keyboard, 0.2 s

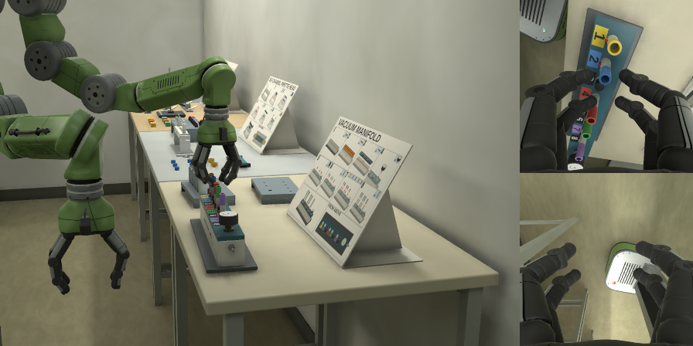R -292 450 1074, 0 100 0, -97 0 -25, 68, tips 18 -42 146, 18 42 146, -18 42 146, -18 -42 147. L -105 397 1583, -1 100 0, 89 1 45, 28, tips 19 22 146, 18 -23 146, -18 -19 146, -18 19 146. Base. Camera 1384, 0 23 97, 100 0 0

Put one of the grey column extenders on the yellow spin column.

L> r1 middle 0 -1 1 ring 0 1 1
